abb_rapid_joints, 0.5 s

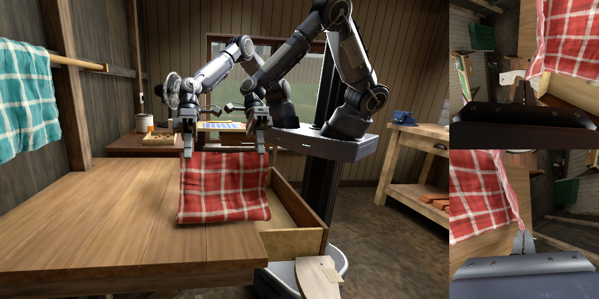R joints -14 65 -14 60 -139 -37 11, 704 -7 971, 37 55 -75, 42 62 66, 2. L joints -33 54 -6 95 114 -62 -139, 527 103 982, 37 55 -75, -42 -62 -66, 2. Torso joints 593. Base. Camera 987 480 1156, -62 -73 -28, -77 64 4
T_ROB_R: MoveAbsJ [-13.7,65.1,-14.4,59.8,-138.9,-37.3,11.2], vmax, fine, tool0;
T_ROB_R: g_MoveTo 1.9;
T_ROB_L: MoveAbsJ [-32.9,54.3,-5.9,94.7,113.7,-61.7,-139.2], vmax, fine, tool0;
T_ROB_L: g_MoveTo 1.8;
Set_torso [593.3];
Set_base [0.0,0.0,0.0];

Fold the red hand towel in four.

T_ROB_R: MoveAbsJ [-10.2,63.8,-12.1,64.9,-137.3,-34.6,5.0], vmax, fine, tool0;
T_ROB_R: g_MoveTo 0.0;
T_ROB_L: MoveAbsJ [-35.8,58.2,-6.4,94.7,114.8,-60.9,-135.0], vmax, fine, tool0;
T_ROB_L: g_MoveTo 0.1;
